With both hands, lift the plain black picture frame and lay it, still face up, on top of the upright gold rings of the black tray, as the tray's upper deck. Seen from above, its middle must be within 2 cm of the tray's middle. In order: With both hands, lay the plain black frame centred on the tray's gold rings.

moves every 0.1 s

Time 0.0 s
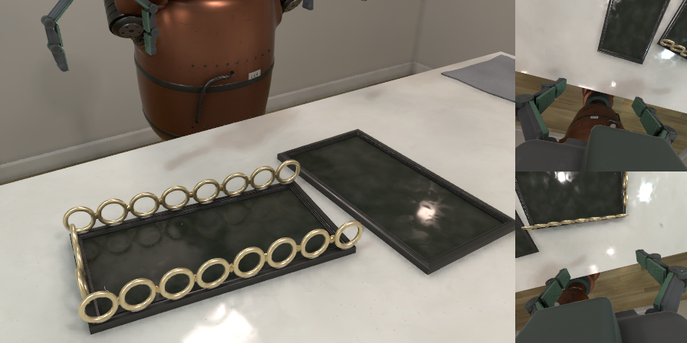C531 R436576458500600500416500446138e471525540 L540572538499600500416500445138e576522619

L500500500500500500460
L500501499500498500460
L500504497500494500460
L500511494500487500460
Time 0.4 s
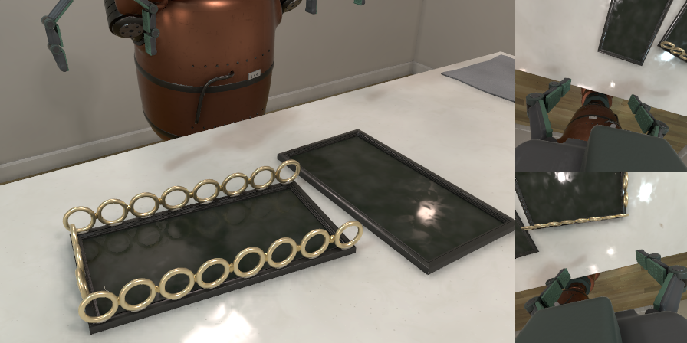C531 R436576458500600500416500446138e471525539 L540573538499600500419499441120e575522618

L501519489500479500460
L502529484500472500460
L502538481500466500460e495501488
L502546480500464500460e495502486
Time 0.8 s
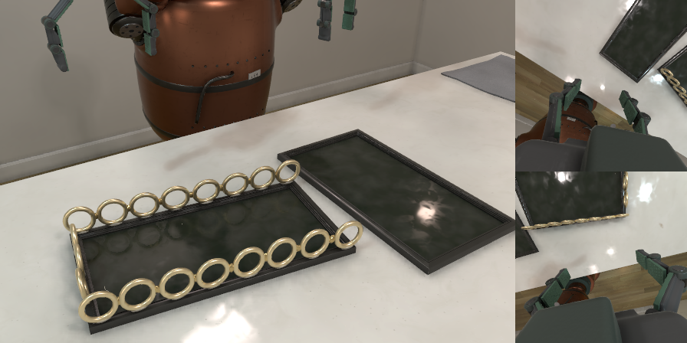C531 R436576458500600500416500446138e471525539 L541585532499600501447500415084e574523615

L502550479499463500460e494503484
L502551480499464500462
L502552481499465500500
L501553482499465500500
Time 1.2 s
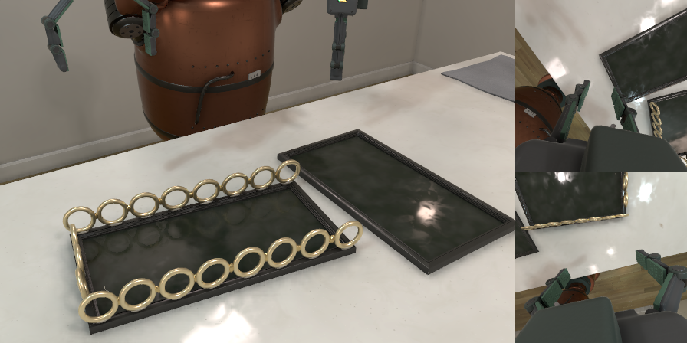C531 R436576458500600500416500446138e471525539 L542604524499600501491501400048e572525608

L501553484499465500500e493507479
L501552486499467500500e491506479
L501548488499468500500
L501542490499472500500
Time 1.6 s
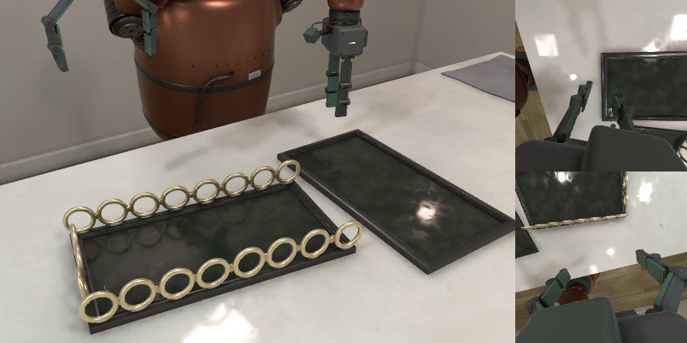C531 R436576458500600500416500446138e471525539 L542623518499600501534501406041e569527599

L500534493499476500500
R500499501 L500524496499482500500
L500515498499488500500
L500508499499494500500
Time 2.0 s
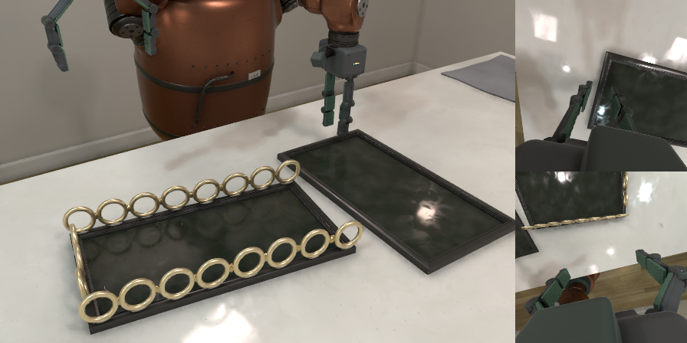C531 R436576458500600500416500446138e471525539 L542632517499600500554501416041e568529595

hold
hold
L500500500500500500500
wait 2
L500502501
L500507501
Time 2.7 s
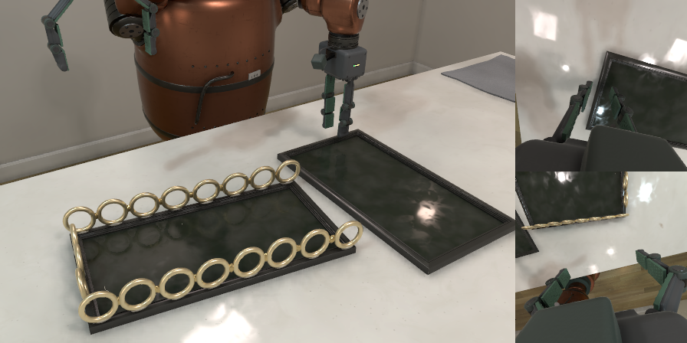C531 R436576458500600500416500446138e471525539 L542633517499600500555500416041e568530594

L500514500
L500520500
L501520500
L500515500e498503494
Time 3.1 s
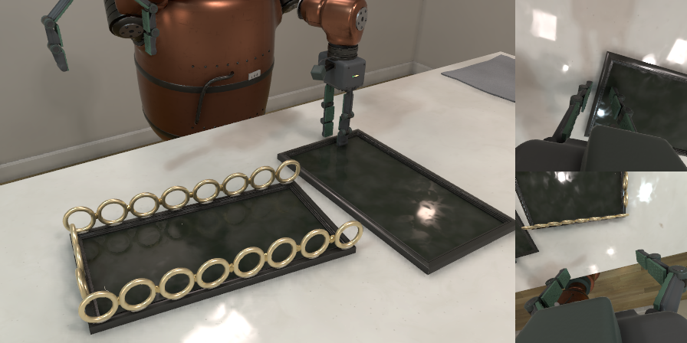C531 R436576458500600500416500446138e471525539 L543639516499600500555500416041e568532592

L499509501500500500460
L499509503501500500460
L499508502501500501460
L498509503502500501500
